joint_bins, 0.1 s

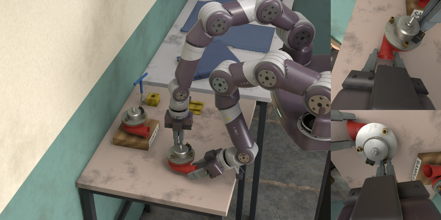R joints -12 49 36 76 1 18 -67, 458 -104 77, 1 1 -100, 98 -20 1, 8. L joints -34 79 26 101 10 -77 5, 408 3 26, 74 -29 -61, -37 -93 0, 46. Torso joints 841. Base. Camera 506 1338 1269, 0 -81 -59, -100 2 -3

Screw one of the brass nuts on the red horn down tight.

128 128 128 128 129 128 133 0 128 128 128 128 128 128 128 103 128 128 128 128
